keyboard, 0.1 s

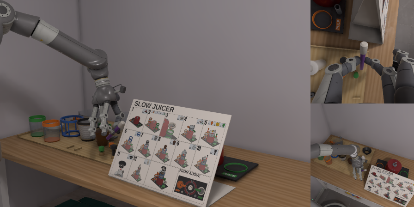R -170 458 1551, 24 93 -28, -57 -10 -82, 7, tips 0 -16 175, 30 95 176, 0 15 177, -30 95 176. Base. Camera 595, 0 22 97, 100 2 0

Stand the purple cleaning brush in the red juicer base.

> d27 r4 s8 k5 l3 x7
